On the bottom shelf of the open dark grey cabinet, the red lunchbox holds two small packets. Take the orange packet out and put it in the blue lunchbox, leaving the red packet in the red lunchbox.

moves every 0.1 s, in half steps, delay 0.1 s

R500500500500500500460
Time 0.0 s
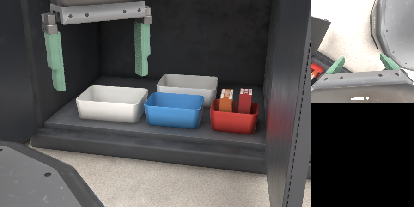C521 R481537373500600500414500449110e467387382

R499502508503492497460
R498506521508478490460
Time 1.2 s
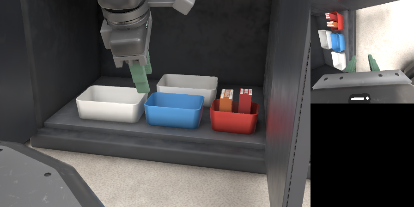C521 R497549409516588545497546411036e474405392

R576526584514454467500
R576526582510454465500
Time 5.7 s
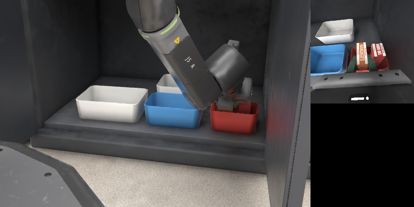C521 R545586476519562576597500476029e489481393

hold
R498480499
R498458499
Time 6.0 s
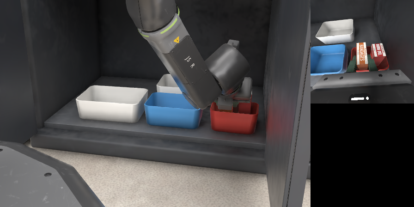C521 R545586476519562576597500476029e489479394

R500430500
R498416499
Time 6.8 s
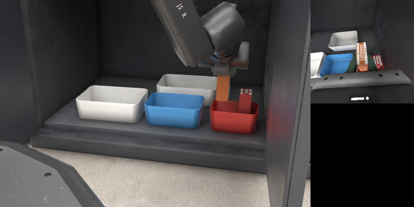C521 R542565477519562576597500476029e488457398

R413502526
R410506528
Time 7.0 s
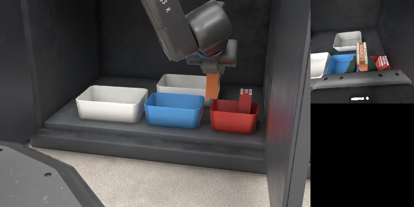C521 R534565480519562577597500476029e483454402

R418508524
R432506522
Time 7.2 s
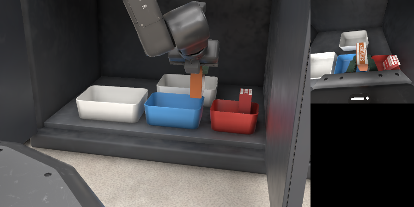C521 R522566483519562576597500476029e474451409

R450506516
R463506511
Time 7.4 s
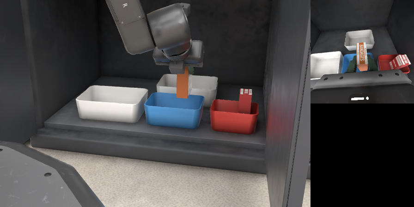C521 R517567485519562576597500476029e471451410

R481502505
hold
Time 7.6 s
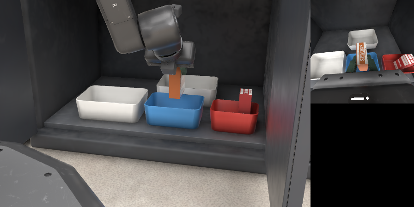C521 R513568486519562576597500476029e468451412

hold
hold
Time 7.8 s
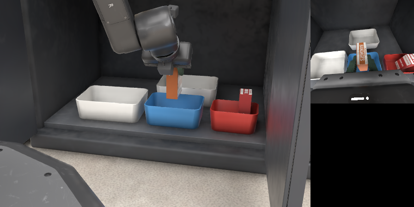C521 R512568487519562576597500476029e468451412

hold
R500518500
R500542500
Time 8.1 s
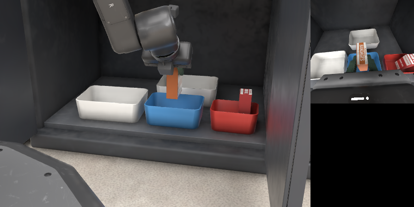C521 R512568487519562576597500476029e468451412

R498558499
R500558500
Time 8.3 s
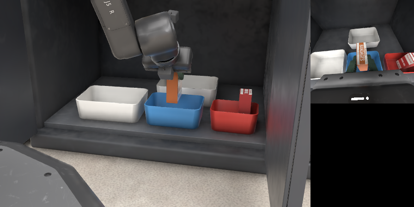C521 R512574487519562576597500476029e468459412

R501550498
R501540498
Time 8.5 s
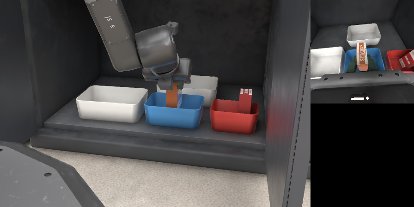C521 R512581487519562576597500476029e468465412

R500526500
R500516500
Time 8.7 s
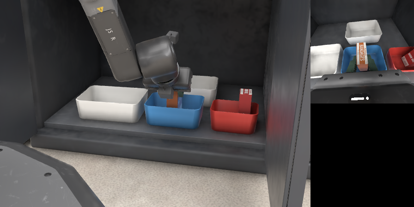C521 R512584487519562576597500476029e468467412

R500506500
hold
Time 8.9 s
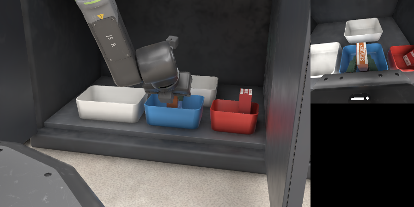C521 R512586487519562576597500476029e468469412

hold
R498498499500500500527
hold
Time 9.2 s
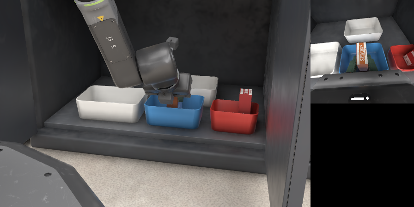C521 R512586487519562576597500476029e468470412

hold
hold
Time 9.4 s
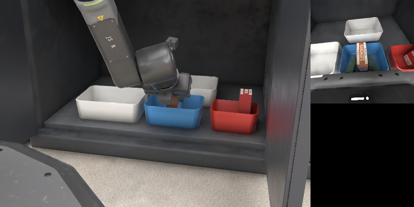C521 R512586487519562576597500476043e467470412

hold
hold
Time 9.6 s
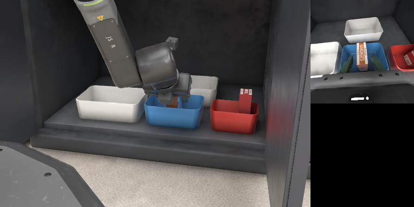C521 R512586487519562576597500476056e467470412

R501494498
R498480488
R495460476
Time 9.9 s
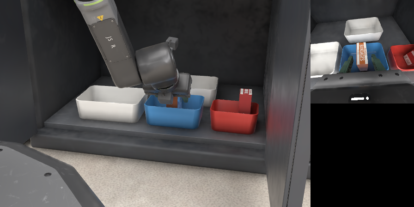C521 R512586486519562576597500476056e467469412

R489438459
R483426441
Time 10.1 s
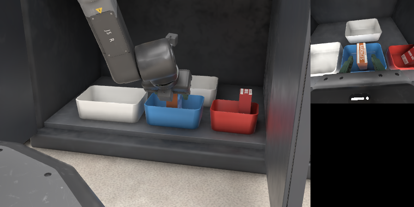C521 R511582484519562576597500476056e468464412

R480428424502504505500
R477440415504508510500
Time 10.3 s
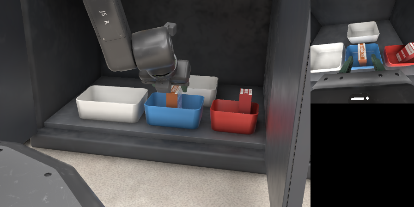C521 R510574478519562576597500476056e469454412

R478460417504510512500
R481478427502508510500
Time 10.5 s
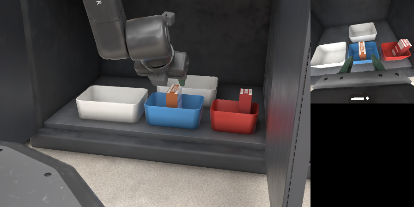C521 R507568469519561577596504473056e470445410

R483490443501506507500
R489496459502504505500
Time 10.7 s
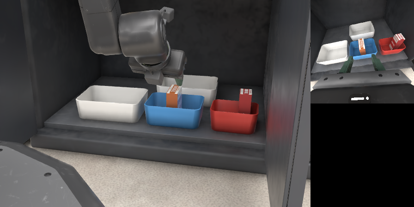C521 R505565459520561576595508469056e472439408

R494498478
R499500493499500502500
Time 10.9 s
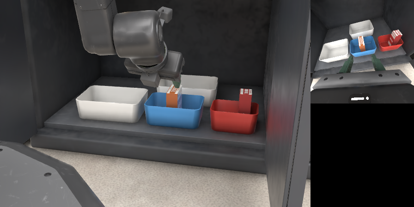C521 R504565456520561577594510468056e472439408

hold
R500498500
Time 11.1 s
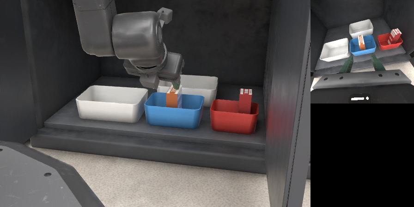C521 R504565455519562576594510468056e473439407

hold
hold
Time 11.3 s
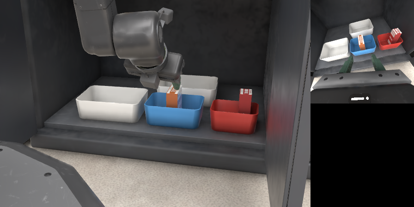C521 R504565455519562576594511468056e473439407

hold
hold
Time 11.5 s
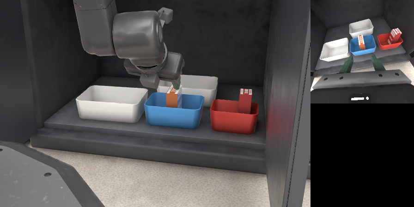C521 R504565455519562576594511468056e473439407

hold
hold
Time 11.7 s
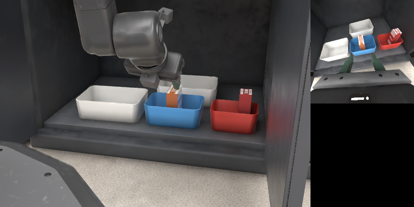C521 R504565455519562576594511468056e473439407

hold
hold
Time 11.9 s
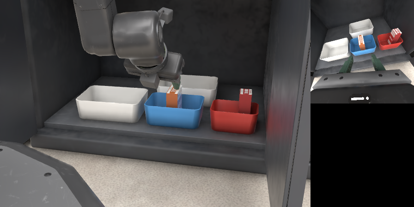C521 R504565455519562576594511468056e473439407

done
